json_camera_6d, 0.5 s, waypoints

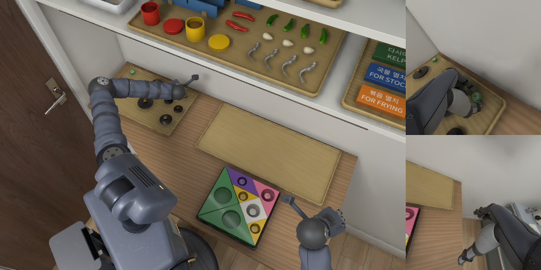R 349 276 947, 3 51 86, 84 -49 26, 96, tips 15 -12 123, 21 106 124, 4 106 125, -13 107 122, -28 104 102. L -98 -207 1527, 29 30 91, 55 73 -42, 14, tips 16 -26 125, 15 -66 126, 6 -43 74, -10 -40 66, -22 -39 59. Base. Camera 2043, -3 -51 -86
{"right": {"position": [0.349, 0.276, 0.947], "rotation": [-0.548, -0.709, 0.444, 0.836, -0.485, 0.257], "gripper": 0.096, "thumb": [0.015, -0.012, 0.123], "index": [0.021, 0.106, 0.124], "middle": [0.004, 0.106, 0.125], "ring": [-0.013, 0.107, 0.122], "little": [-0.028, 0.104, 0.102]}, "left": {"position": [-0.098, -0.207, 1.527], "rotation": [0.786, -0.617, -0.043, 0.547, 0.726, -0.417], "gripper": 0.014, "thumb": [0.016, -0.026, 0.125], "index": [0.015, -0.066, 0.126], "middle": [0.006, -0.043, 0.074], "ring": [-0.010, -0.040, 0.066], "little": [-0.022, -0.039, 0.059]}, "base": [0.000, 0.000, 0.000]}

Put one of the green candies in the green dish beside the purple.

{"right": {"position": [0.349, 0.274, 0.948], "rotation": [-0.548, -0.709, 0.444, 0.836, -0.485, 0.257], "gripper": 0.096, "thumb": [0.015, -0.012, 0.123], "index": [0.021, 0.106, 0.124], "middle": [0.004, 0.106, 0.125], "ring": [-0.013, 0.107, 0.122], "little": [-0.028, 0.104, 0.102]}, "left": {"position": [-0.098, -0.208, 1.528], "rotation": [0.786, -0.616, -0.042, 0.547, 0.727, -0.415], "gripper": 0.000, "thumb": [0.016, -0.031, 0.123], "index": [0.015, -0.060, 0.124], "middle": [0.006, -0.043, 0.071], "ring": [-0.010, -0.040, 0.063], "little": [-0.021, -0.039, 0.057]}, "base": [0.000, 0.000, 0.000]}
